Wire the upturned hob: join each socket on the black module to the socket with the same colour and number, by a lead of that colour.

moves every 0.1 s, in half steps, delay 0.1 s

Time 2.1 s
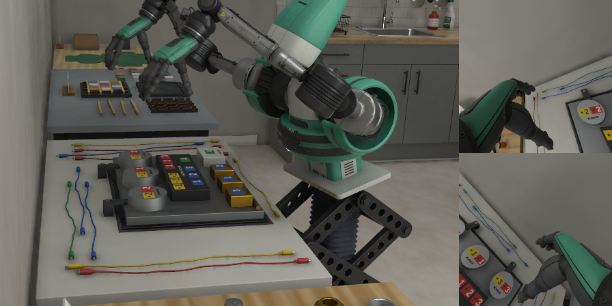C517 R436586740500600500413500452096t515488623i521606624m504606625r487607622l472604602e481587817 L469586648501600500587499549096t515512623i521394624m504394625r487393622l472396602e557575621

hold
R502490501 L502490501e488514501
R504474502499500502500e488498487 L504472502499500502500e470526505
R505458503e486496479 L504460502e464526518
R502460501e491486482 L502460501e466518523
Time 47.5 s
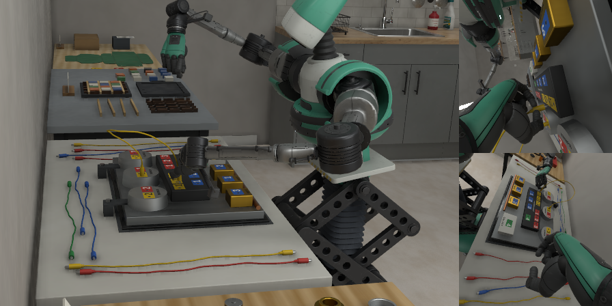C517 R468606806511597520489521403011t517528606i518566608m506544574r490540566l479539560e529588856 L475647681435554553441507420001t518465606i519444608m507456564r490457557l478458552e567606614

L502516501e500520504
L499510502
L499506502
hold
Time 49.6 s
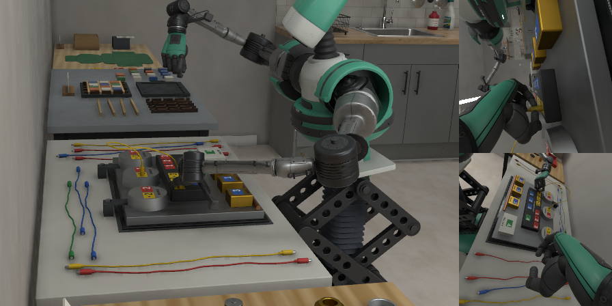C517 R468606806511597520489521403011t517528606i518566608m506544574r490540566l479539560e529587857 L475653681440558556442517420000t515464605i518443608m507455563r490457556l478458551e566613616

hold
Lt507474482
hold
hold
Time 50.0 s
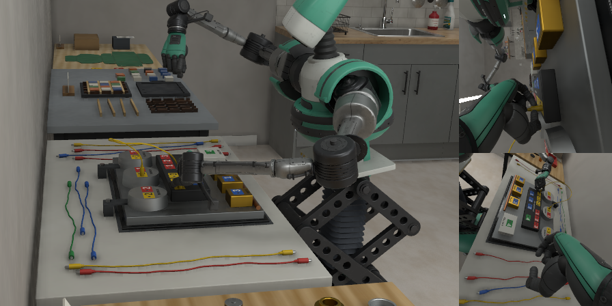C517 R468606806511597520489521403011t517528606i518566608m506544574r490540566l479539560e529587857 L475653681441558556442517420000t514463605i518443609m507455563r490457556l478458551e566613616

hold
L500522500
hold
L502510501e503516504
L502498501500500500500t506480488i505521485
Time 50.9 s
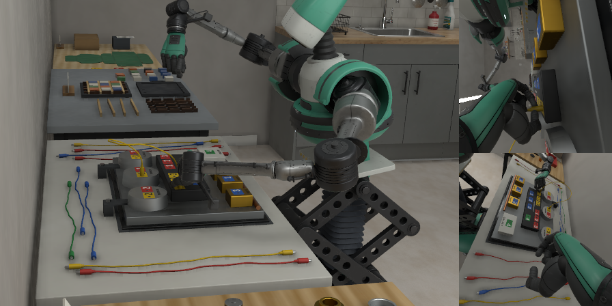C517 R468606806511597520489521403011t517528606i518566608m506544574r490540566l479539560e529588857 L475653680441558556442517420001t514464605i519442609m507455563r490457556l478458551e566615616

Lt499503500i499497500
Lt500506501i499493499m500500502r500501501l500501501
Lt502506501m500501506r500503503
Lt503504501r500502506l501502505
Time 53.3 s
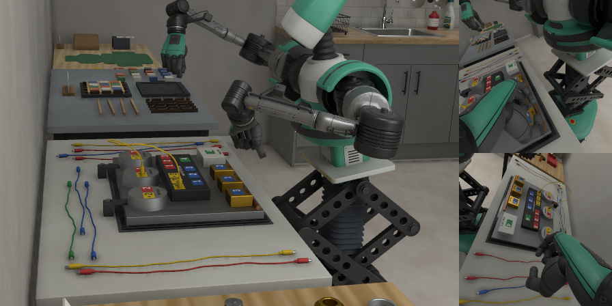C517 R468606806511597520489521403011t517528606i518566608m506544574r490540566l479539560e528588857 L533629668545589510519501402012t517472607i517434608m507456574r490460566l479461560e590594610

L552520495503490481500
L529520497
L510514498
hold
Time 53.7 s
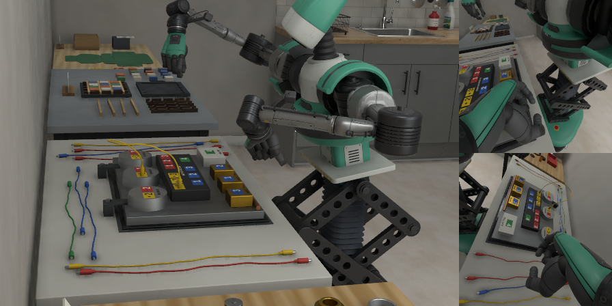C517 R468606806511597520489521403011t517528606i518566608m506544574r490540566l479539560e528588857 L541632667552585513524500403012t517472607i517434608m507456574r490460566l479461560e597593610

L500500500
hold
B500501500
B502507500
B505519500
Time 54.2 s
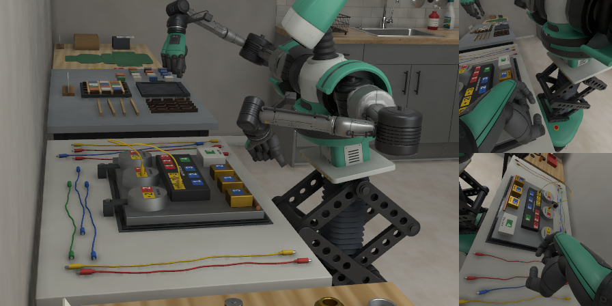C517 R468606806511597520489521403011t517528606i518566608m506544574r490540566l479539560e528588855 L541632667552585513524500403012t517472607i517434608m507456574r490460566l479461560e597593609

B509534500
B512546500
B515555500
B516559500
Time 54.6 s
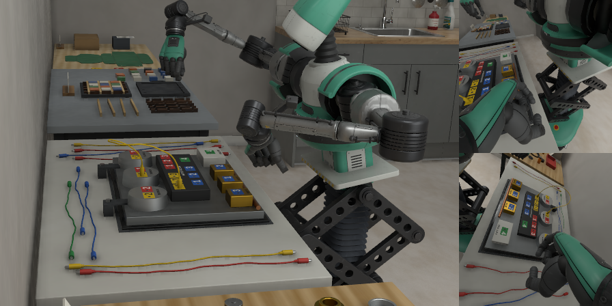C517 R468606787511597520489521403011t517528606i518566608m506544574r490540566l479539560e528588837 L541632648552585513524500403012t517472607i517434608m507456574r490460566l479461560e597593591

B516559499
B515555499
B513549500
B510539500
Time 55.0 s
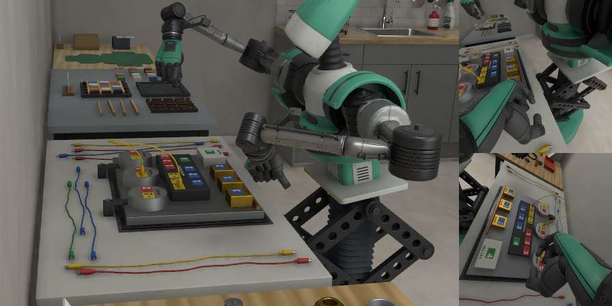C517 R467606762511597520489521403011t517528606i518566608m506544574r490540566l479539560e528588812 L540632623552585513523501403012t517472607i517434608m507456574r490460566l479461560e596593566

B507527500
B504512500
hold
hold
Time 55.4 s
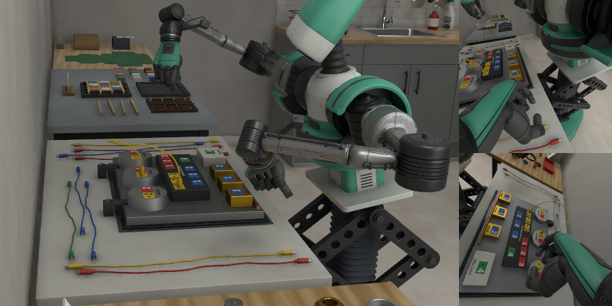C517 R467605754511597520489521403011t517528606i518566608m506544574r490540566l479539560e528588805 L540632615552585513524501403012t517472607i517434608m507456574r490460566l479461560e596593559

hold
hold
hold
hold
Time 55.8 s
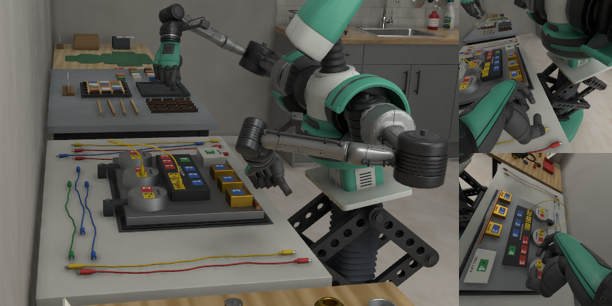C517 R467606755511597520489521403011t517528606i518566608m506544574r490540566l479539560e528588805 L540632616552585513523501403012t517472607i517434608m507456574r490460566l479461560e596593559

hold
hold
hold
hold
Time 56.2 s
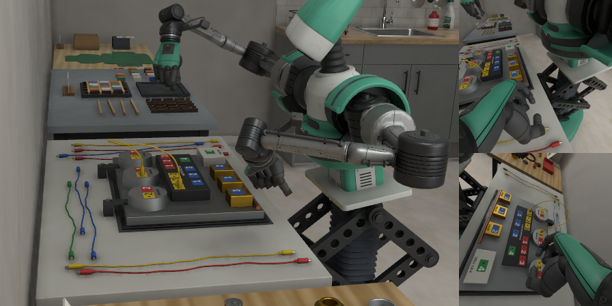C517 R467606755511597520489521403011t517528606i518566608m506544574r490540566l479539560e528588805 L540632616552585513523500403012t517472607i517434608m507456574r490460566l479461560e596593559

L501496498
L501502498
L500538500
L500580500
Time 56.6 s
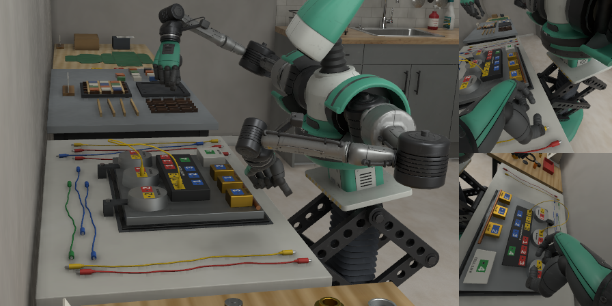C517 R467606755511597520489521403011t517528606i518566608m506544574r490540566l479539560e528588805 L540635616552585513523500403012t517472607i517434608m507456574r490460566l479461560e596593559

L500606500
L498612499
L498602499499502502500
L500584500
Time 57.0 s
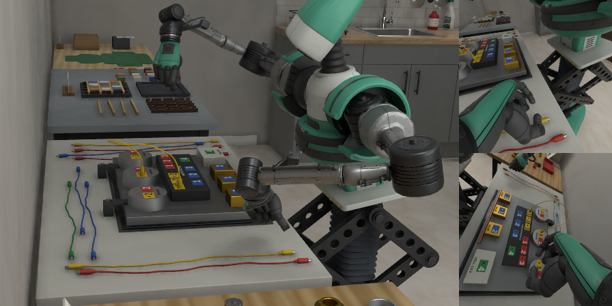C517 R467606755511597520489521403011t517528606i518566608m506544574r490540566l479539560e528588805 L540658616552584513523500403012t517472607i517434608m507456574r490460566l479461560e593597559

L502560501
L500536500
L500516500
L500504500
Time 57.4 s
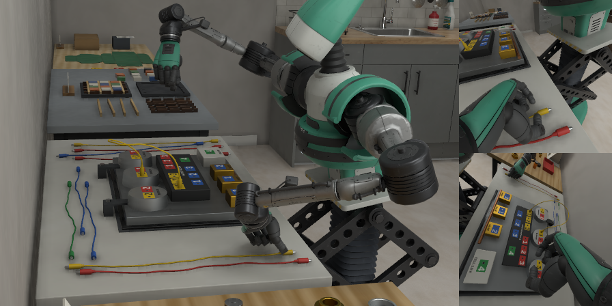C517 R467606755511597520489521403011t517528606i518566608m506544574r490540566l479539560e528588805 L540667616552585512522500403012t517472607i517434608m507456574r490460566l479461560e591600559

L500500500
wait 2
L504500502500498500500
L506502501
L508504502
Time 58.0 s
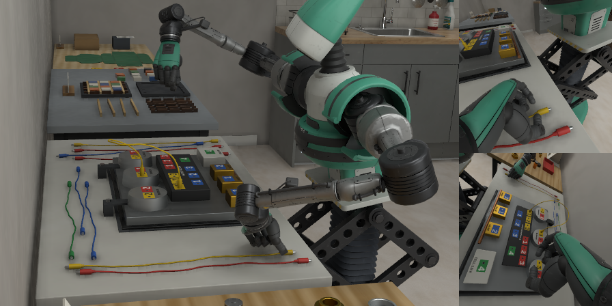C517 R467606755511597520489521403011t517528606i518566608m506544574r490540566l479539560e528588805 L540667616552585513523500403012t517472607i517434608m507456574r490460566l479461560e591600559

L507506504
L507506504501498498500
L505504503
L504506502
